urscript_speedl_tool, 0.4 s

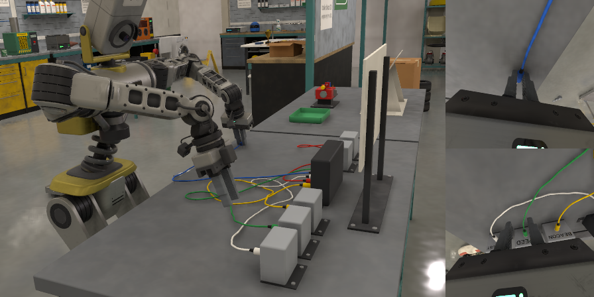R -1 395 939, 31 94 -15, 42 0 91, 31. L 52 475 1679, 16 94 30, -88 0 47, 12. Base. Camera 491, -1 29 96, 100 4 0

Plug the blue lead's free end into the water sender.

speedl(in_tool([0.000, 0.000, 0.000, 0.00, 0.00, 0.00]), a=5) # right
rq_move(183) # right
speedl(in_tool([-0.020, -0.007, -0.061, 0.08, 0.00, 0.21]), a=5) # left
rq_move(255) # left
set_base([0.000, 0.000, 0.000])
